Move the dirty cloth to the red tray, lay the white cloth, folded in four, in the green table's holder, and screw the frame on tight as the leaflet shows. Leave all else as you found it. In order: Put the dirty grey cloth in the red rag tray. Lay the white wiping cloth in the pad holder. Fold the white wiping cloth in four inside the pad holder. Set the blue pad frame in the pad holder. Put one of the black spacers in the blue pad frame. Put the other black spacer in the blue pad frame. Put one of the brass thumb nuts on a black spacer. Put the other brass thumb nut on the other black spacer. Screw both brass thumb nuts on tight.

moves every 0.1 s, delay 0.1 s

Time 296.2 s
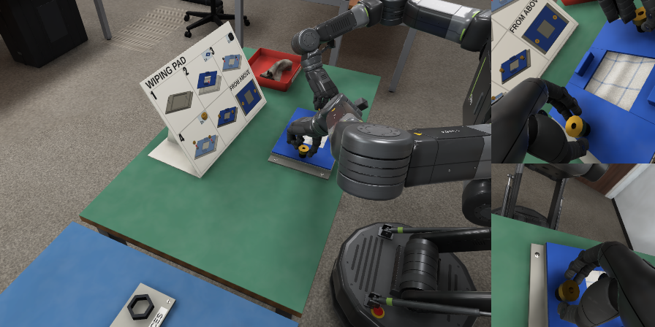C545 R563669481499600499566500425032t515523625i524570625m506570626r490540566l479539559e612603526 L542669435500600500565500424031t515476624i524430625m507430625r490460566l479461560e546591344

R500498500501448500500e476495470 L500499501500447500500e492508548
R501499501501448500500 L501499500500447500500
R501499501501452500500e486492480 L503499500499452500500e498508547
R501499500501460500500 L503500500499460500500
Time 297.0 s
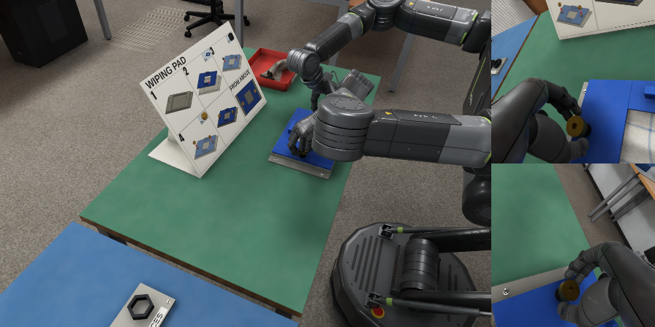C545 R563669481500600500595500532032t515523625i524570625m506570626r490540566l479539559e600600510 L542669435500600501595500532031t515476624i524430625m507430625r490460566l479461560e543599372

R501499499500500500500
Rt500506500i499494500m500495500 Lt500495500i499505500m500505500
R501499500500501500500
R501499500500502500500t500506500i500494500m500494500 L500499500500502500500t500495500i500505500m500505500
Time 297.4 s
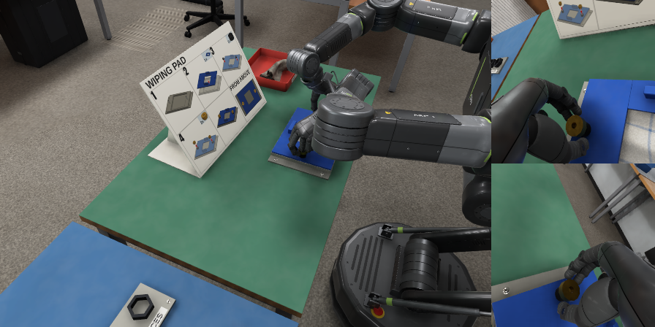C545 R563669481500600500595500532030t515524625i524569626m506569626r490540566l479539559e600600510 L542670435500600500595500532029t515475624i524431625m507431625r490460566l479461560e543599372

R501499500500504500500t500501500i500499500m500494500 L501499500500504500500t500498500i500500499m500499500
R501499500500508500500t501506498i500497499m500498499 L501499500500508500500t500494498i500503499m500503499l500500499
R501499500500515500500t502513496i499494498m500496497r500501498l500501498 L501499500500515500500t501487496i499506498m499506497r500500497l500500497
R501500500500526501500t502517495i499492498m499494497r500500497l501500497e504503506 L501499500500526500500t501483495i499510498m499509497l501500497e499491479
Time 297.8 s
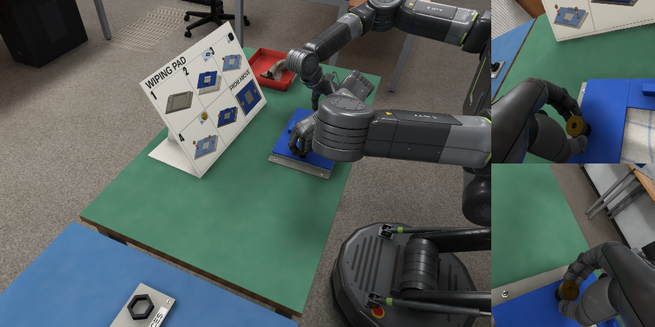C545 R563669481500600500597500526024t514527625i524566626m507565626r490540566l479539559e600600510 L542670435500600500597500526024t515472625i524433625m507433625r490460566l479461560e543598371

R501499500500541501500t502513497i499494498m499495498r500500497l501500497 L501499500500541500500r500500497
R501499500500550501500t502513496i499493498r500500497l501501497e514506520 L501498500500550500500r500500497l501499497e504490454
R501499500499553500500t503515496i498492498m500494498r500500497l501500498 L501498500500553500500
R501499500499552500500t503517495r500500497l500500498e524503529 L502499500500552500500r500500497l500500498e509492456
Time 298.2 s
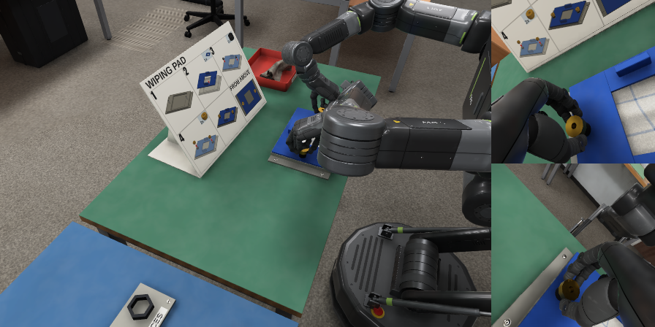C545 R563670481500600501596500471021t514528624i524565625m506564625r490540562l479539556e604602516 L542670435500600500596500471022t515471624i524434625m506435625r490460562l479461556e543594357

R502499500499550501500i498491497m500494497r500500497l500500498 L502499500501551500500r500500497l500500498
R502499500500545501500t502518495l500500498 L502499500501545500500e508485478
R502499500499534500500m500494498r500501497l500501498 L502499500501534500500
R502499500499524500500 L502499501500525500500r499499498l500499498
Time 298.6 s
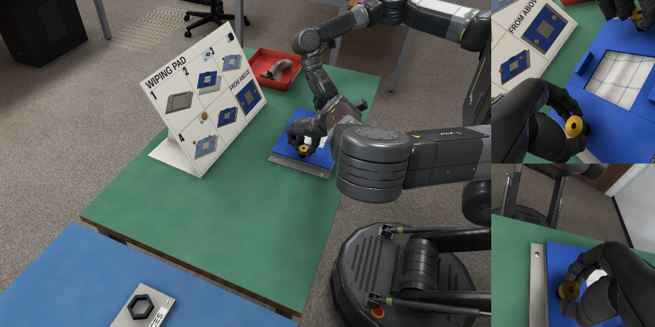C545 R563670481500600501551501414021t514528624i524565625m506564624r490540559l479540553e615603528 L542670435500600499552500415021t515471624i524434625m506435625r491460559l479460553e547590342

R501499499500521500500e514496511 L502499500500522499500e502477509
R501499499500520500500t504518495r500501499l500501499 L502499500500521500500
R502499499500520501500e507499506 L501499500500521500500r500498499l500499499e500493506
R502499499500521501500 L501499500500521500500
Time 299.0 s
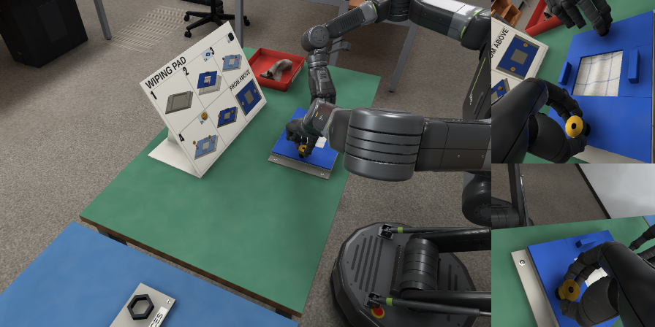C545 R563670482500600500520500402021t514528624i524564625m506564625r490541557l478541552e622602534 L542670435500600500520500402021t514471624i524435625m506435625r490460557l479459552e548581344

R502499499500522501500r499501499 L502499500501522500500
R502499499500522500500e515493510 L502499500500523500500
R501499499500522500500 L502499500500523500500
R501499499500525500500 L502499500500526500500
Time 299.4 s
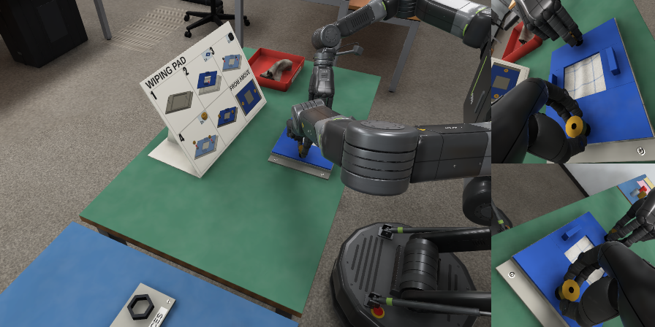C545 R563670482500600500487500401021t514528624i523564625m506564625r490542556l478541551e629600538 L542670435500600500488500401021t515471624i524435625m506436625r490458556l478459551e547589342

R502499499500531500500e516483507 L502499500500532500500
R501499499501536500500 L502499500500536500500
R501499499501533501500 L502499500500533500500e494513522
R501499499500526501500e498466493 L502499500500527500500
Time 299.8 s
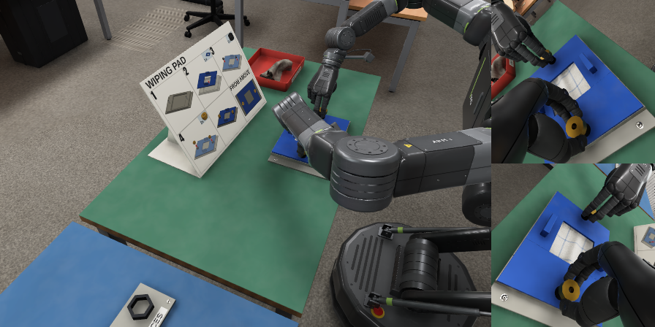C545 R563670482501600500445501416021t514528624i523564625m506563625r490542556l478541551e635593541 L541670435500600500447500415021t515472624i524435625m506436625r490458556l478459551e545599345

R501499499500521501500 L502499500500522500500
R501499499501519500500e491469487 L502499500500521500500e497504519
R501499498501518500500e495485493 L502499500499520500500t502483495i498508498m501505498r500499499
R502500498500520500500e503509505 L502499500499521501500
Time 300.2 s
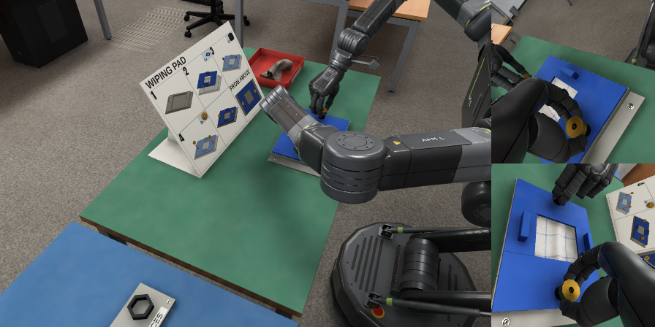C545 R563670482500600500420500440021t514528624i523564625m506564625r490542556l478541551e634579537 L541670435500600501420501439021t515472624i524435625m506436625r490458556l478459551e543602353

R502500498500527500500 L502499500499528501500
R501500498501535500500e506548514 L502499499499535500500e498503534
R500499499501541501500t507518495i499492498r500501500e498551508 L502499499499541500500
R500499500501547501500 L502499499499547501500
